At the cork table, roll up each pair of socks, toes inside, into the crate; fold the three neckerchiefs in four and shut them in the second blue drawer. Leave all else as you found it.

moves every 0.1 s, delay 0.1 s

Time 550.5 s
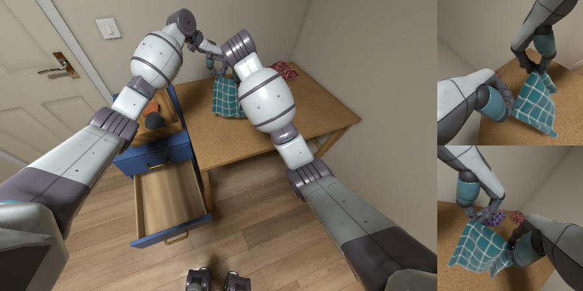C554 R522609410504600509544490589000t523552651i531570655m505569653e568619304 L499609435509600504407510464000t522447651i531431654m506434652e418595334 E507554

hold
hold
hold
hold
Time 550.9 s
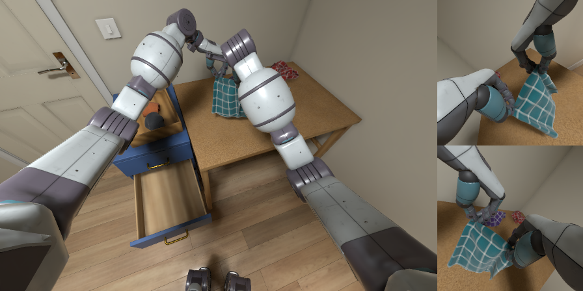C554 R522609410504600509544490589000t523552651i531570655m505569653e568619304 L499609435509600504407510464000t522447651i531431654m506434652e418595334 E507554

R496498494501498500500e510497500 L494498493500497500500
R491497488501496500500e518494501 L487497485500495500500
R486495482500493500500e523492501 L480496475500493500500
R482496478500492500500e522491501 L477497470500492500500
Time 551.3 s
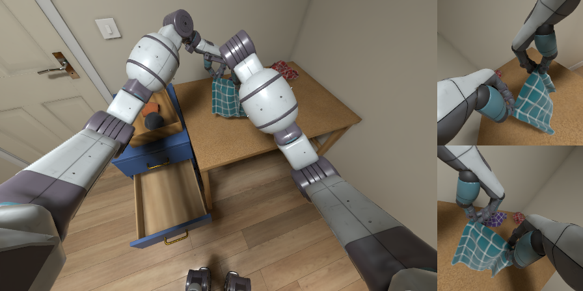C555 R519609407504599510541489591000t523552651i531570655m505569653e571618304 L495609431509600504409510460000t522447651i531431654m506434652e414597331 E507554

R481495477500491500500e521491502 L474496469500491499500
R480497477500491500500e519491502 L474497469500492499500
R481498478499491501500e511496500 L474499469499492500500
R480498478499491501500e503501498 L475498470499491500500
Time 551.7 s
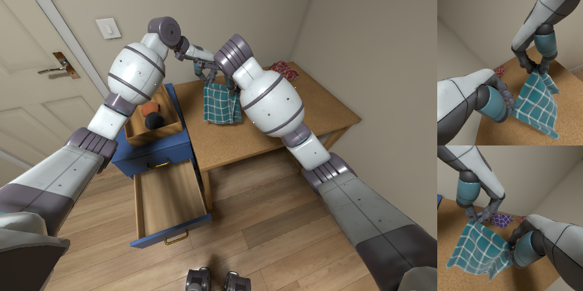C554 R512608398504599511529489595000t523552651i531570655m505569653e580615305 L485607418509599506414511449000t522447651i531431654m506434652e401604322 E507554

R480498478499491501500e499504496 L475498470499491500500
R479499478499491500500 L474499469499491500500
R479498479500491500500 L474498469499492500500
R478500478500491500500 L474500470499492500500
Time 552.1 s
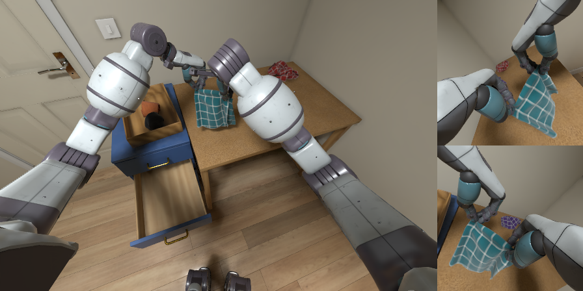C554 R503607389502599511517489598000t523552651i531570655m505569653e580616304 L474607406508599507422510438000t522447651i531431654m506434652e388608312 E507554

R478501479499491500500 L475501470500492500500
R478499480499491500500 L475500470500491500500
R478499480500492500500 L475500470499491500500
R477500479500492501500e497502500 L474500470499491500500
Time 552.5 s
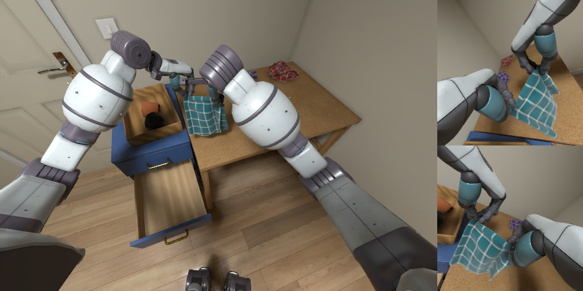C554 R494607381501599511504489599000t523552651i531570655m505569653e578618302 L464607394507599508430511429000t522447651i531431654m506434652e376611300 E507554

R476502480499491501500e505492506 L473501470499492500500
R476503480499491500500e506489508 L472503470499492501500
R475504481499491500500e498495505 L471504471499492501500
R473506480499491500500e492501501 L471507470499491500500
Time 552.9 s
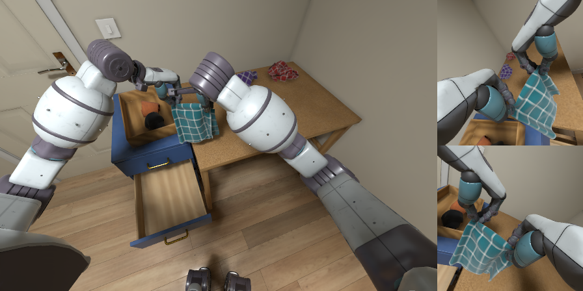C554 R484607372500599511492489599000t523552651i531570655m505569653e579616304 L452607382506599508439510421000t522447651i531431654m506434652e365611287 E507554

R471507480499491500500e498494506 L470508469499491500500
R471508480500492500500e500490508 L470508469499492500500
R473510481499492500500e500491508 L471510470499492501500
R473512481499491501500e501489509 L472511471499492501500
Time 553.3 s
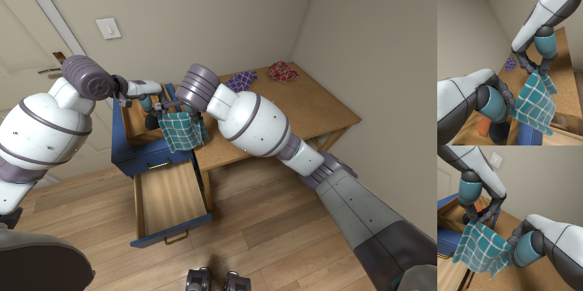C554 R473611364499599510480490598000t523552651i531570655m505569653e578614306 L440611370506600508449510414000t522447651i531431654m506434652e353608271 E507554

R474511482499491501500e499491507 L473511471499491501500
R475513482499491501500e494499502 L474513471499491500500
R476514482499491500500 L477514472500492500500e492502456
R478515482499491500500 L479515473500492501500e497506458
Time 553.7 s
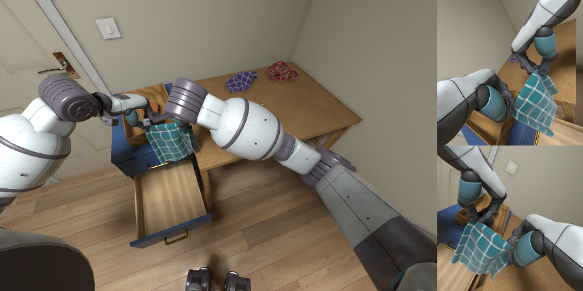C554 R462616357497600509468491594000t523552651i531570655m505569653e577611308 L428616358504600508460509409000t522447651i531431654m506434652e345606252 E507554

R481514483500492500500 L482515474499491501500
R484515484500492500500 L485515475499492501500
R487518484499492500500 L488518475499493501500
R488521484499493500500 L489521476499493501500
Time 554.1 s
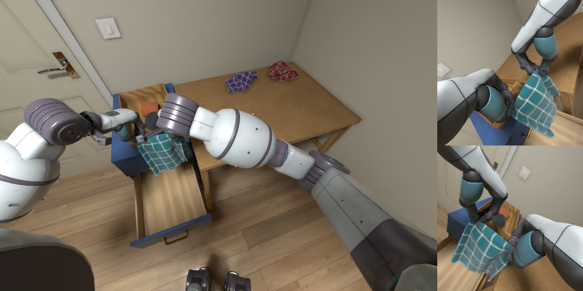C554 R454622350497600508457491590000t523552651i531570655m505569653e574614307 L421622347503600508471508405000t522447651i531431654m506434652e345608235 E507554

R488525484499494500500 L490525477499494500500
R488529485499494500500 L490529477499494500500
R489532485499494500500e503511489 L490532477499494501500
R490535485499494500500e504510488 L492535477499494501500
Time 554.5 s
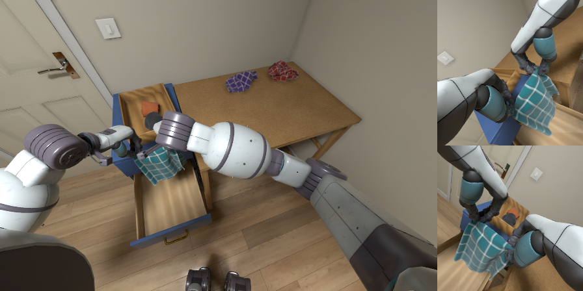C554 R450632344497600506449493586000t523552651i531570655m505569653e573619303 L417633338502600507480507402000t522447651i531431654m506434652e349613219 E507554

R492537485499494500500e505511487 L494536478499494501500
R494538485499494500500e506513486 L495537478499494500500
R496537484500494500500e505517481 L497537477499494500500
R497535484500494500500e505519477 L499536477500494500500
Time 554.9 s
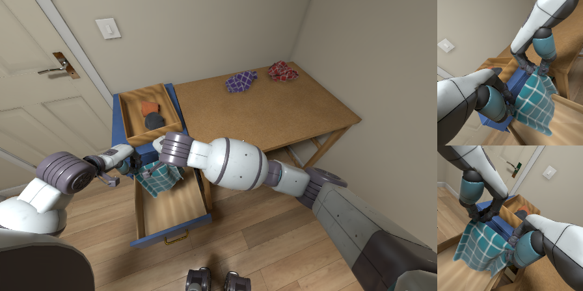C554 R446648337497600505442494581000t523552651i531570655m505569653e574623298 L414647328501600506488506401000t522447651i531431654m506434652e356617202 E507554

R499533482500494501500e507516478 L501533477500494501500
R502532481500495501500e510513481 L503532476500495501500
R504530480e511512481 L505530476
R506529478501499501500e511513478 L507529474501499500500
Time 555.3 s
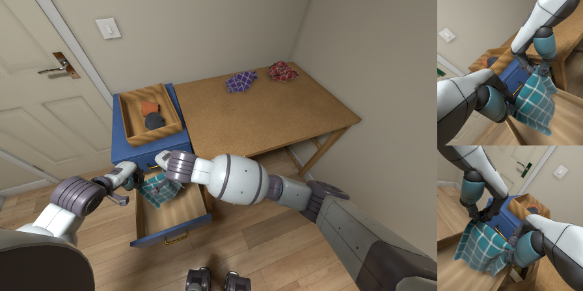C554 R446661330496600505436494577000t523552651i531570655m505569653e577630290 L414661319500600506496506400000t522447651i531431654m506434652e367621186 E507554

R507528474501500501500e512513476 L507528473502500500500
R508528471501500501500e514514473 L508528471502500500500
R509527469502500501500e514513472 L509527470502500500500
R510526469502500502500e515512472 L509525471502500500500
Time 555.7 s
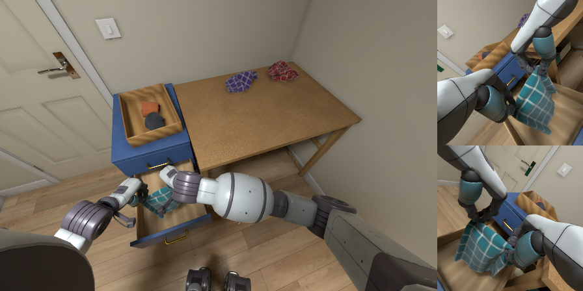C554 R449672319495600506436492576000t523552651i531570655m505569653e582635280 L417673308500600508496508400000t522447651i531431654m506434652e376619171 E507554

R509521474e513509477 L508520476
R506515482e508506484 L506514483501500500500
R503507491e504502492 L503507492
L500504497
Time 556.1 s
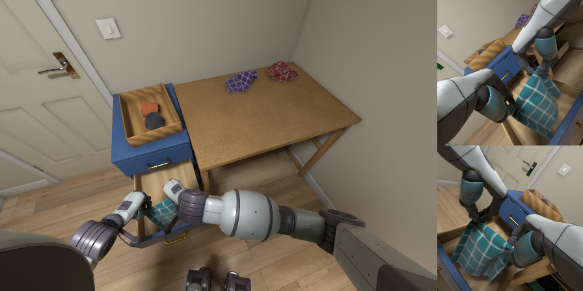C554 R452680310493599508436490576000t523552651i531570655m505569653e587639271 L420680299500600510496510401000t522447651i531431654m506434652e383616160 E507554

hold
hold
hold
hold
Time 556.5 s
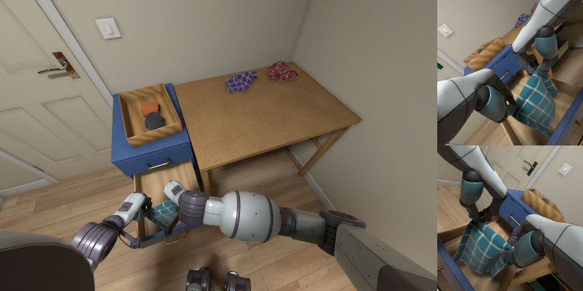C554 R452680310493599508436490576000t523552651i531570655m505569653e588639270 L420680299500600510496510401000t522447651i531431654m506434652e384615159 E507554

hold
hold
hold
hold
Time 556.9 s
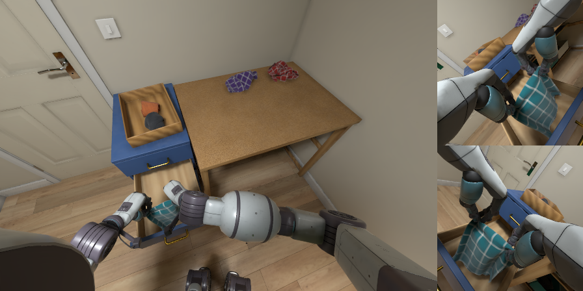C554 R452680310493599508436490576000t523552651i531570655m505569653e588639270 L420680299500600510496510401000t522447651i531431654m506434652e384615159 E507554

hold
hold
hold
hold
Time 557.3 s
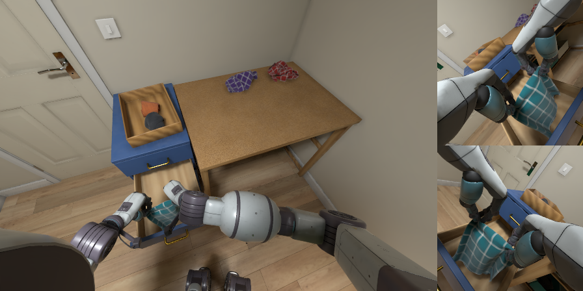C554 R452680310493599508436490576000t523552651i531570655m505569653e588639270 L420680299500600510496510401000t522447651i531431654m506434652e384615159 E507554

hold
hold
hold
hold
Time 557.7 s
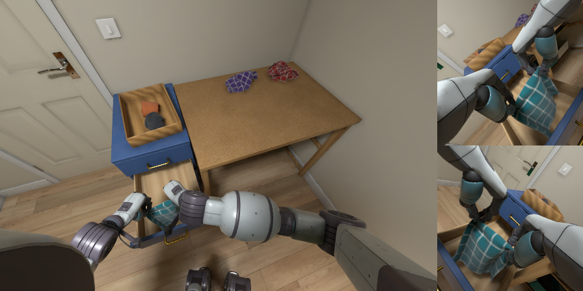C554 R452680310493599508436490576000t523552651i531570655m505569653e588639270 L420680299500600510496510401000t522447651i531431654m506434652e384615159 E507554

hold
hold
hold
Re498504493
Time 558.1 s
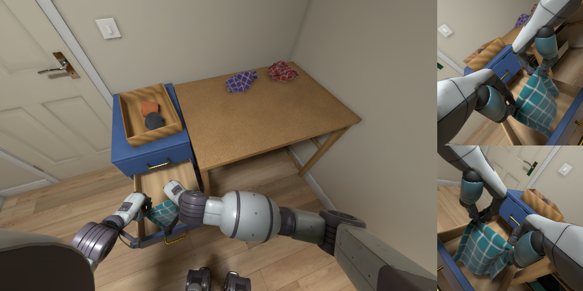C554 R452680310493599508436490576000t523552651i531570655m505569653e588639270 L420680299500600510496510401000t522447651i531431654m506434652e384615159 E507554

Re495511482
Re493516473
Re491517469 L500500500
R500500500e490516468
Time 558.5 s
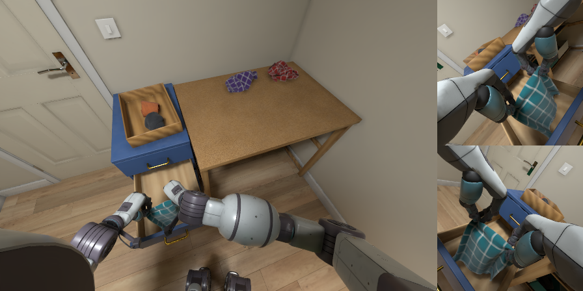C554 R452680310493600507436490576000t523552651i531570655m505569653e586643264 L420680299500600510496510401000t522447651i531431654m506434652e384615159 E507554

Re488515468
R500501500e488515468
Re488513471
hold
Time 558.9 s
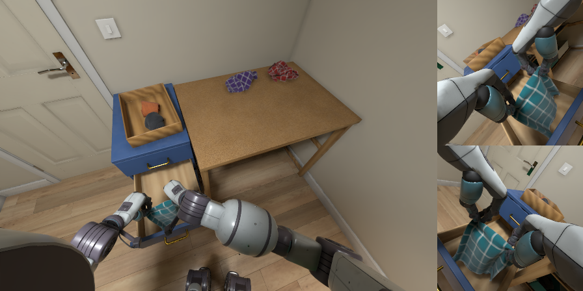C554 R452680310493599507436490576000t523552651i531570655m505569653e581649251 L420681299500600510496510401000t522447651i531431654m506434652e384615159 E507554

hold
hold
hold
hold
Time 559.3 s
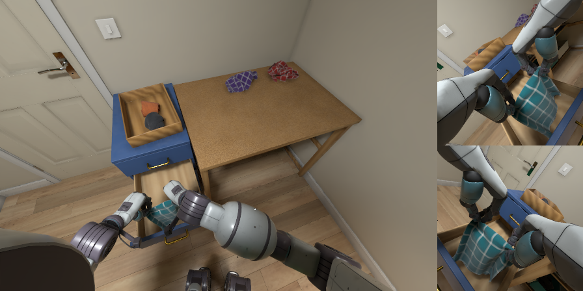C554 R452680310493599508436490576000t523552651i531570655m505569653e580651247 L420680299500600510496510401000t522447651i531431654m506434652e384615159 E507554

hold
hold
hold
hold
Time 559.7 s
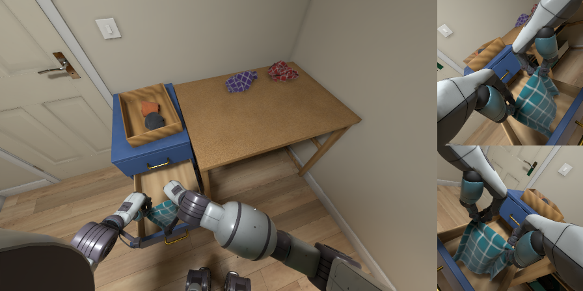C554 R452680310493599508436490576000t523552651i531570655m505569653e580651247 L420680299500600510496510401000t522447651i531431654m506434652e384616159 E507554

hold
hold
hold
hold
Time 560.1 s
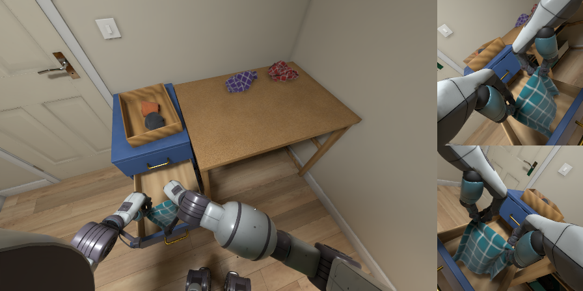C554 R452680310493599508436490576000t523552651i531570655m505569653e580651247 L420680299500600510496510401000t522447651i531431654m506434652e384616159 E507554

hold
hold
hold
hold
hold
